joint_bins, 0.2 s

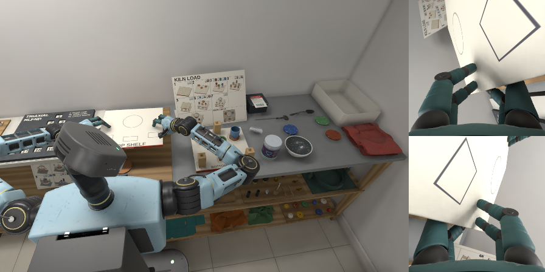R joints 54 63 -53 117 76 -37 -1, 559 -124 151, 61 65 -45, 27 37 89, 8, tips 19 -17 129, 19 7 130, -19 3 128, -19 -18 132. L joints 128 57 -138 114 -74 6 173, 573 127 153, 61 -64 -46, -28 37 -89, 7, tips 18 16 130, 19 -7 129, -19 -5 129, -19 17 132. Torso joints 637. Base. Camera -287 -229 918, 69 -11 -72, -13 -99 2

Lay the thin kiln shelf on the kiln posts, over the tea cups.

128 129 128 128 129 128 127 0 128 128 128 128 128 128 128 128 128 128 128 128 129 127 127 128 127 127 130 0 128 128 128 128 128 128 128 128 128 128 128 128 128 128 126 128
